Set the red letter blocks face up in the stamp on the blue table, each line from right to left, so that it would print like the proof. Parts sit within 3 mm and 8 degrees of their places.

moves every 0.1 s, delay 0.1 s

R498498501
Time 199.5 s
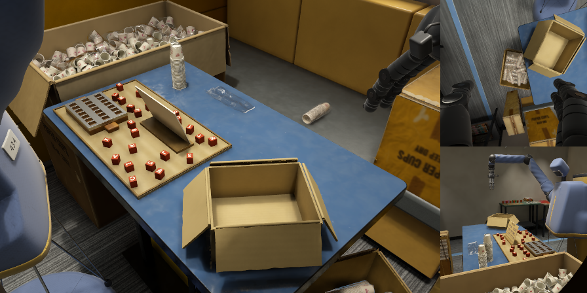C538 R576577358499600500460500591152t500408677i515590678m485590678e476494308

B499502503
B495506510
R498498501 B490512519
B486518528
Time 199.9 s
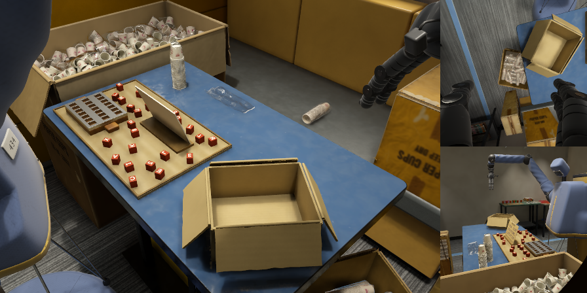C538 R575578363499600500458499591152t500408677i515590678m485590678e476494311

B481523537
B476528546
B472532555
B469536561
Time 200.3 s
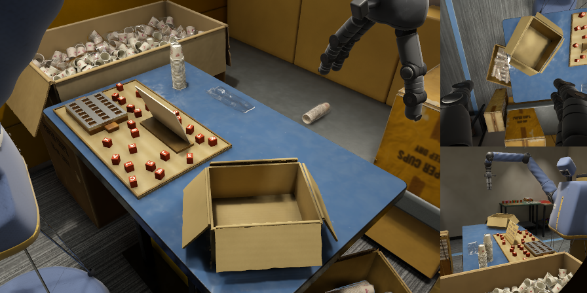C538 R565577397499600500447500585152t500408677i515590678m485590678e473494330

B465540567
B462543573
B460545577
B459547579
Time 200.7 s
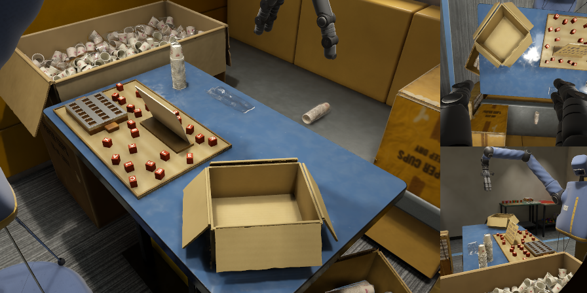C538 R543577443499600500432500574152t500408677i515590678m485590678e463494364

B458547580
B458547580
B458547579
B459546578
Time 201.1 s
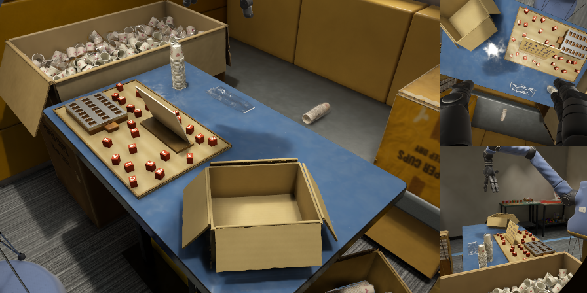C538 R494577504499600499415500553152t500408677i515590678m485590678e443494402

B461543574
B463541570
B467538564
B471535558
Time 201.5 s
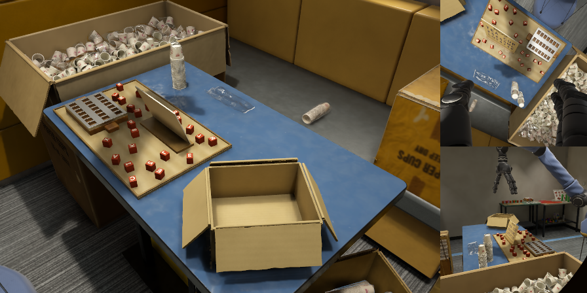C538 R445577541500600499406500533152t500408677i515590678m485590678e416494432

B474530550
B478525542
B484520533
B489515523
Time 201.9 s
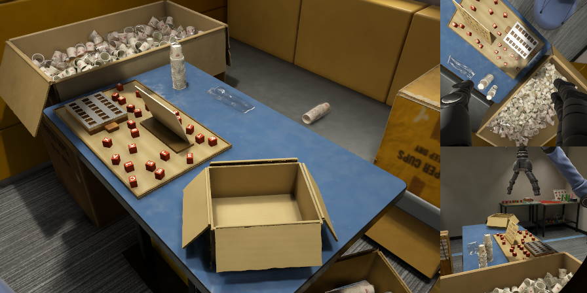C538 R408577560500600499402500519152t500408677i515590678m485590678e394494448

B493509514
hold
hold
hold
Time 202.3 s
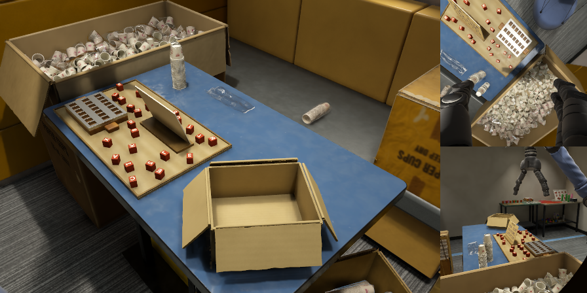C538 R399577564500600499401500515152t500408677i515590678m485590678e386494453

hold
R496497499
hold
hold
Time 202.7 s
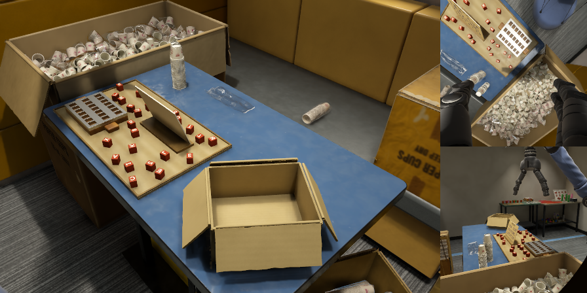C538 R399577564500600499401500515152t500408677i515590678m485590678e387494453

hold
R500499498t500506500i500494500m500494500
R502501498t500512500i500488500m500488500
R504505497t500511500i500489500m500489500e502501500
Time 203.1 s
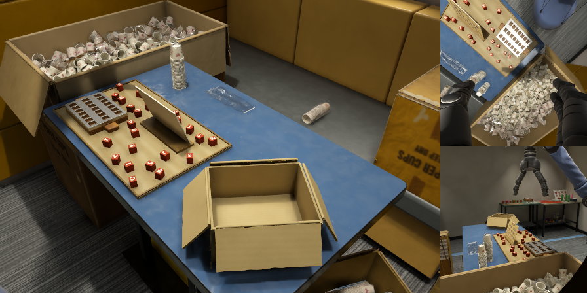C538 R399577563500600499401500515152t500412677i515586679m485586679e387494452

R507511496500501500500t500509499i500490499m500490499e501500498
R509517495500502500500t500507499i500489499m500489499e508505498
R512522494500503500500t500506500i500489500m500489500e517513498
R514528494501503500500t500506500i500488500m500488500e522518497
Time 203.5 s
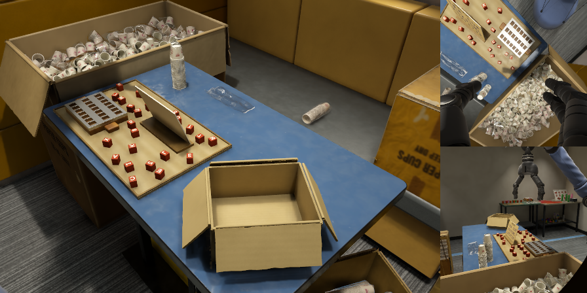C538 R402583562500600499401500517127t500424677i515573678m485573678e388494451

R515532494501504500500t500507500i500487500m500487500e524520497
R515533494500504500500t500508500i500488500m500488500
R515533494500505500500t500508500i500488500m500488500
R516534493501505500500t500509500i500488500m500488500
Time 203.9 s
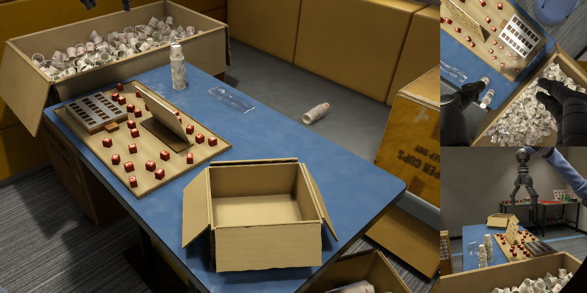C538 R409597560499600499403499522103t500432677i515558678m485558678e397501449

R516534493501505501500t500509500i500488500m500488500
R516534492500505501500t500510500i500488500m500488500
R516534494500505500500t500510500i500488500m500488500
R515533494501504500500t500510500i500488500m500488500
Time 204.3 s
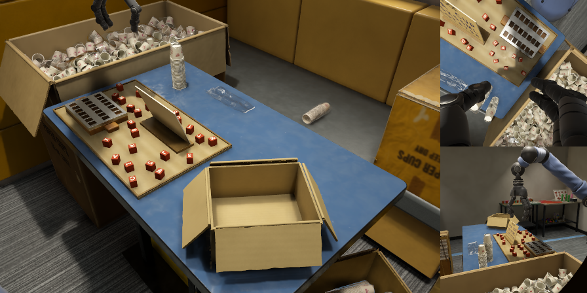C538 R418615557498600499405498531074t500445677i515542678m485542678e406510447

R515533493501505500500t500511500i500488500m500488500
R516534493500505500500t500512500i500488500m500488500
R516534493500504500500t500512500i500490500m500490500
R516534493501503500500t500512500i500495500m500495500
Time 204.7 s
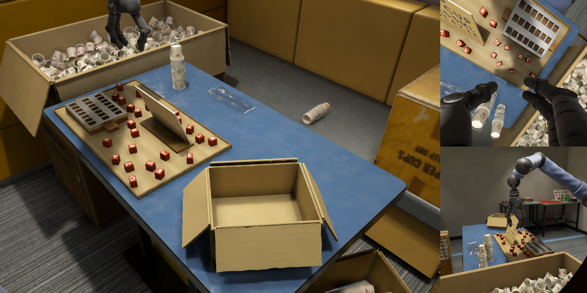C538 R425630554498600499407498538046t500459677i515527678m485527678e413519446

R516534493501503500500t500512500i500496500m500496500
R516533493t500512500i500498500m500498500e515524501
R515533493t500504499i500495499m500495499e514524502
R514532493t500503500i500499500m500499500e512522502
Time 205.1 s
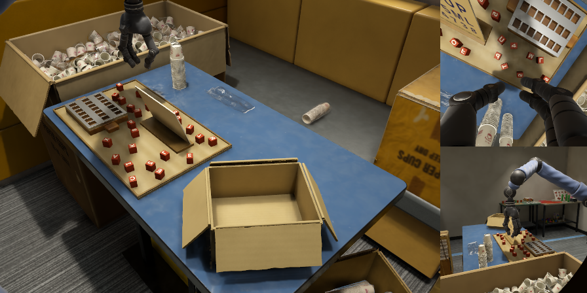C538 R432644552497600500409497541029t500472677i515523678m485523678e420527445

R512529494t500504499i500497499m500497499
R510526494t500510497i500494498m500494498
R508522495t500502500i500502500m500502500
R505515497
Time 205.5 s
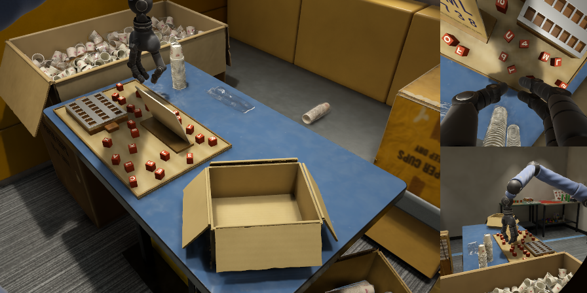C538 R438659549497600500409497541016t500480675i515518677m485518677e424535444

R503509497500501500500
R501503498i500502501m500502501
hold
hold
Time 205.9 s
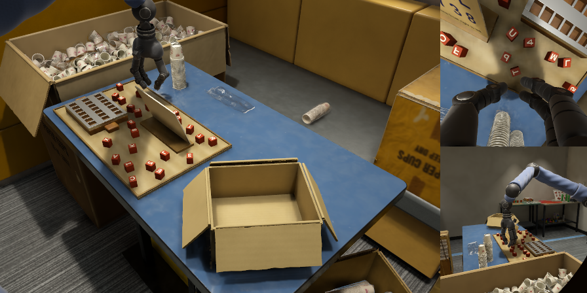C538 R440664548497600500409497541023t500477676i515523678m485523678e426538445

hold
hold
R498497499
R498496499
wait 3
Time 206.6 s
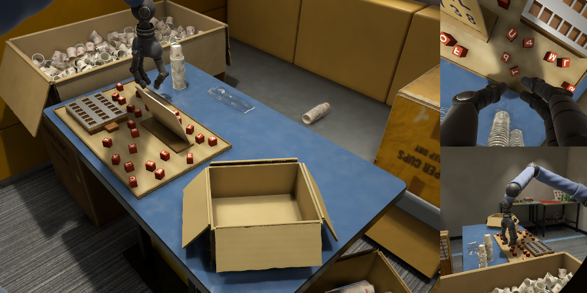C538 R439663548497600500409497541023t500477676i515523678m485523678e425537444

R498499498
R496500496
R494504493
R493508491
R494509492
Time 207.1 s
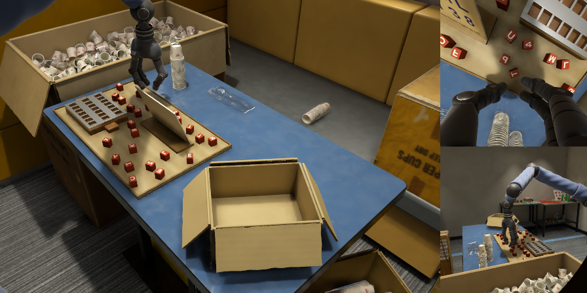C538 R438664547497600500409497541023t500477676i515523678m485523678e426538443

R496507494
R498504497
hold
hold
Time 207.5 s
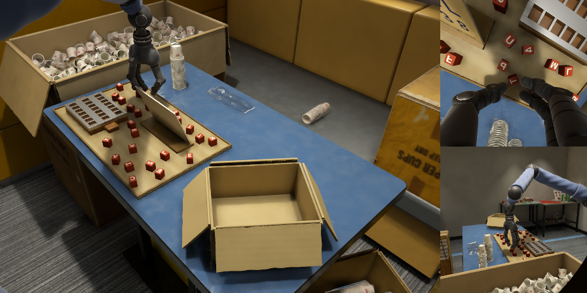C538 R437668545497600500409497541023t500477676i515523678m485523678e427540442

hold
R499503499
R499508499
R499511499
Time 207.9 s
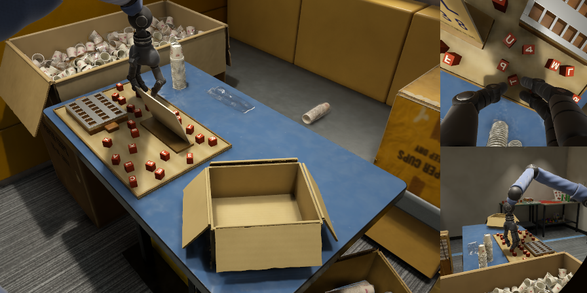C538 R437669544497600500409497541023t500477676i515523678m485523678e428540442

R499510499t500503500i500496500m500496500
R499506499t500504500i500495500m500495500
Rt500504500i500495500m500495500
Rt500499500i500499500m500495500
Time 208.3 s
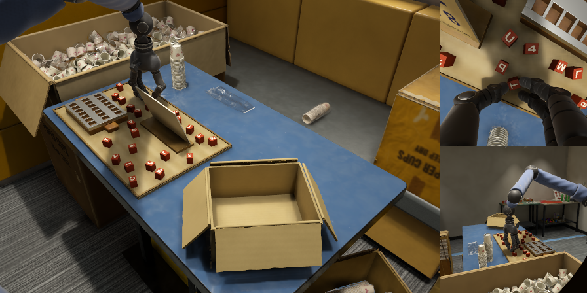C538 R437673544497600500409497541018t500479676i515520678m485520678e428542443

R498499499t500501499i500498499m500499499
Rt500505498i500495498m500497498
R499498499500499499500t500509497i500493498m500495498
R498496499500497500500t500510497i500492497m500495498
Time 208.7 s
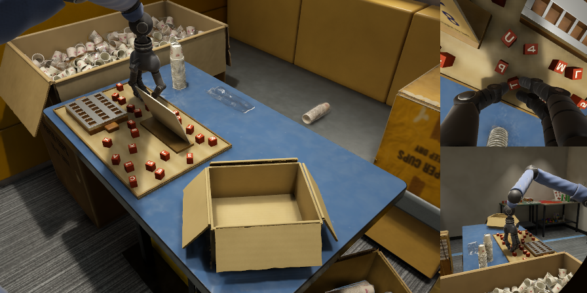C538 R437674544497600500409498541015t500480676i515519678m485515677e428542443

R496493497500494500500
R491489491500487500500i500490497
R484484485499480501500m500499500
R478479476498474501500t500506498
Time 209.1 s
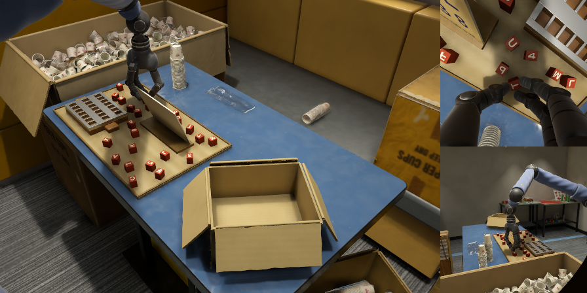C538 R434671542497600499404497527011t500483675i515520679m485511675e428540441

R474478470498471502500
R472481464499472502500e502491474
R473485462499475502500e504495472
R476490466499482502500e504498477
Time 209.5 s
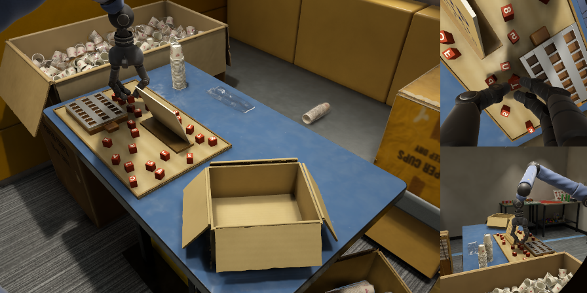C538 R423663529496600497401496486011t500482676i515520679m485511676e427533431

R480495473498489502500e504501483
R486498481498495501500
R492499488t500507498i500488496m500499500
R496498494
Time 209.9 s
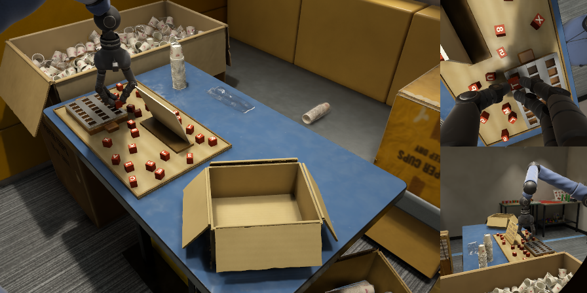C538 R415661519495600495404494472011t500482676i515520679m485511676e428533422

hold
hold
hold
R499499500
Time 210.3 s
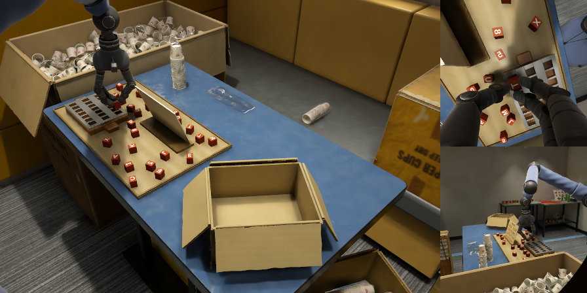C538 R415661518495600494404493472010t500482676i515520679m485510676e428533421

R499501500501499499500
R499503499
R499503499
R499504499
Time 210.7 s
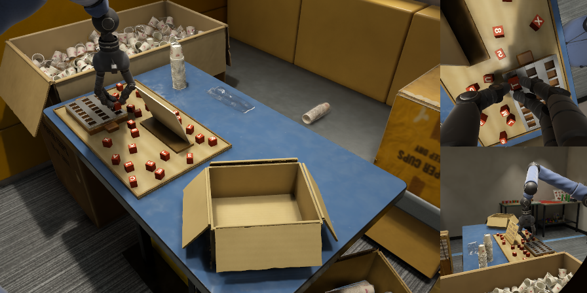C538 R415662518495600495404494471010t500482676i515520679m485510676e429533421

R499504499
R499504499
R499504499
R499504499
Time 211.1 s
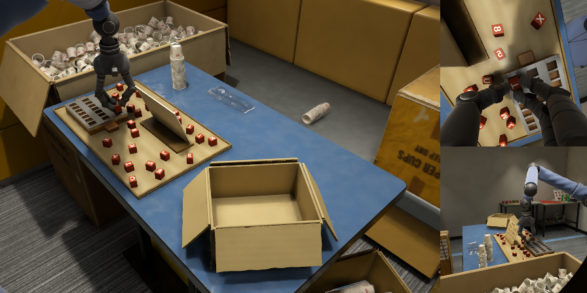C538 R415665518496600495404494471010t500482676i515520679m485510676e429534422

R499504499
R499504500
R499503500
hold
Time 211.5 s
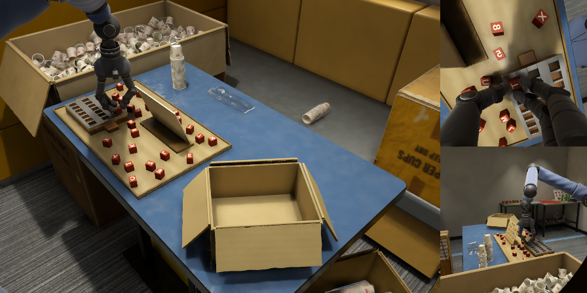C538 R415667518495600495404494471010t500482676i515520679m485510676e429535422

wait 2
R498499499t500503499i500494498
Rt500501500i500499500
R498498498t500499500i500502500m500502500
R498497498t500498500i500503500m500503500
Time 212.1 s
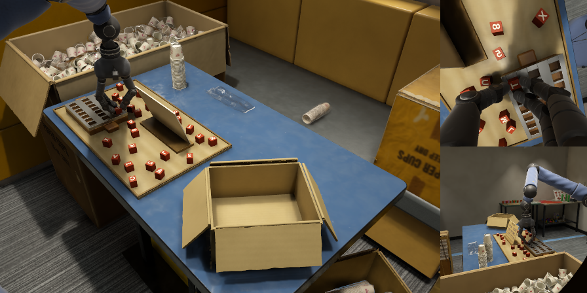C538 R415668518496600495404494471011t500481676i515520679m485510676e430536422

R498493499
R498489499i500501500
R497487498501500501500i500499500
R495488496t500498500i500501500m500506501
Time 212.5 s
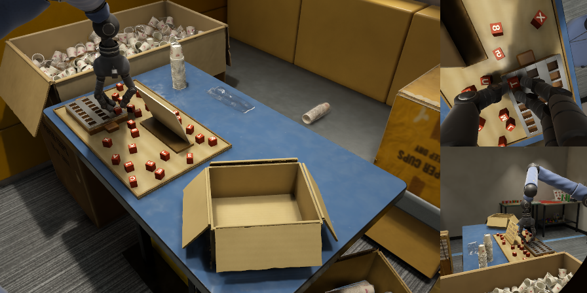C538 R415665518496600495404494471016t500479676i515523679m485512676e429535421

R491491493501500501500i500500499m500508502
R488495492501500501500t500498500m500507502
R489498493501501501500m500505501
R492501495501501501500t500499500m500503501
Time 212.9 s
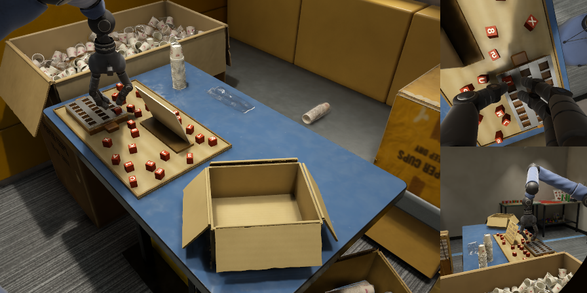C538 R412662516494600497405493471020t500478676i515522678m485518677e430535416

R496504497
R499505499
R501505500
R501504500
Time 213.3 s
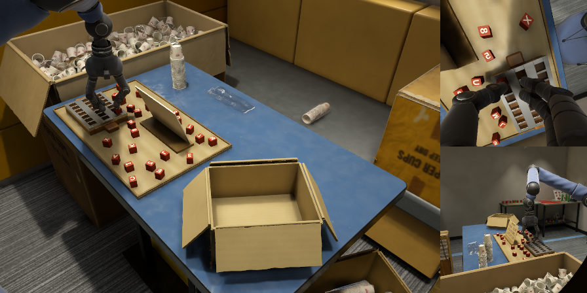C538 R409664514493600498404493472023t500477676i515522678m485522678e431537415

R500503500
R500503499t500497501
Rt500496502
hold
R499502499t500494503
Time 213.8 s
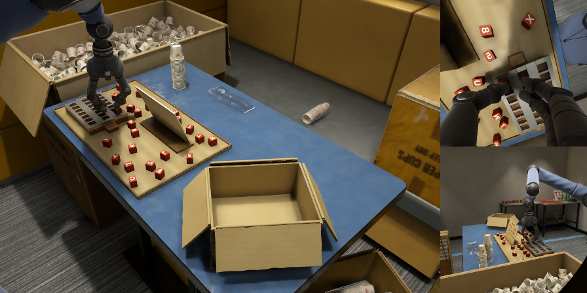C538 R410665515494600498404493472020t500480675i515522678m485522678e431538415

R499497499
R499493498t500493503
R499492494500499501500
R500492489500498501500t500500499
R503494480500496500500t500503499
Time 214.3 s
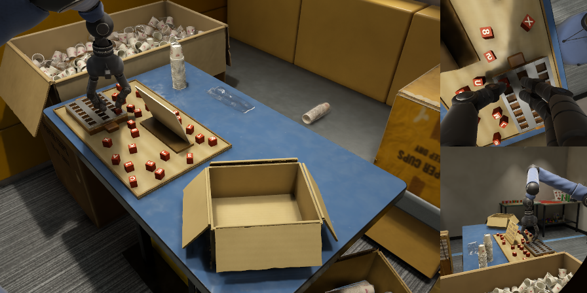C538 R410663514493600498404493471026t500474678i515522678m485522678e431537414

R506496471500494499500
R510498466500492499500e497493471
R514499466501490499500e485472475
R518497464500488498500e482467475
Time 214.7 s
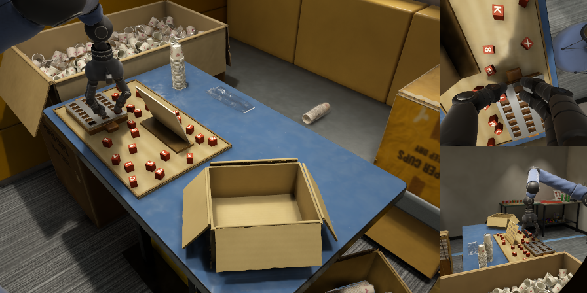C538 R412662505493600498407493465024t500476677i515522678m485522678e432538402

R524497461500487498500e487479470
R529499459500486498500e490488468
R532501460500485498500e491491469
R533502461500486498500e490491473
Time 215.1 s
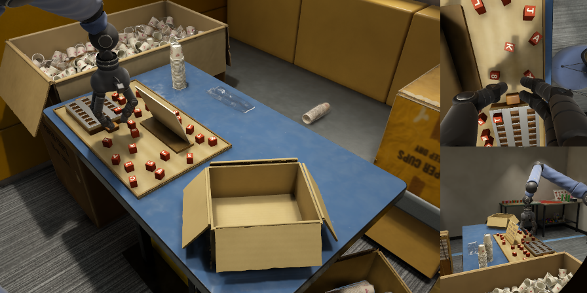C538 R423662486496600498416495445023t500476677i515522678m485522678e425527389

R533502462500489498500e490491476
R533503463500492498500e491492479
R533505462
R533506462500498499500
